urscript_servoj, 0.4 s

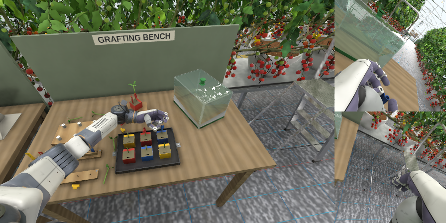R joints 51 116 -38 111 108 -62 5, 393 -517 411, 0 0 -100, 100 0 0, 96, tips 15 -12 123, 21 106 124, 4 106 125, -13 107 122, -28 104 102. L joints 36 33 -39 56 133 -69 -20, 569 152 113, -43 -88 -21, -90 44 -3, 15, tips 17 -26 107, 17 -69 107, 6 -44 74, -10 -40 66, -22 -39 59. Torso joints 770. Base. Head 15 45. Camera 129 21 665, 68 18 -71, 26 -97 0
servoj([0.8959, 2.0212, -0.6599, 1.9353, 1.8848, -1.0847, 0.0810]) # right
rq_move(0) # right
set_thumb([0.015, -0.012, 0.123]) # right
set_index([0.021, 0.106, 0.124]) # right
set_middle([0.004, 0.106, 0.125]) # right
set_ring([-0.013, 0.107, 0.122]) # right
set_little([-0.028, 0.104, 0.102]) # right
servoj([0.6276, 0.5797, -0.6843, 0.9851, 2.3176, -1.2048, -0.3459]) # left
rq_move(214) # left
set_thumb([0.017, -0.026, 0.107]) # left
set_index([0.017, -0.069, 0.107]) # left
set_middle([0.006, -0.044, 0.074]) # left
set_ring([-0.010, -0.040, 0.066]) # left
set_little([-0.022, -0.039, 0.059]) # left
set_torso([0.770])
set_base([0.000, 0.000, 0.0000])
set_head([0.2580, 0.7839])

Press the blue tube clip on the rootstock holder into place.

servoj([0.8943, 2.0189, -0.6592, 1.9326, 1.8840, -1.0851, 0.0804]) # right
servoj([0.5525, 0.6409, -0.6554, 1.0865, 2.3301, -1.1884, -0.3381]) # left
rq_move(213) # left
set_middle([0.006, -0.044, 0.073]) # left
set_base([0.000, 0.000, 0.0002])
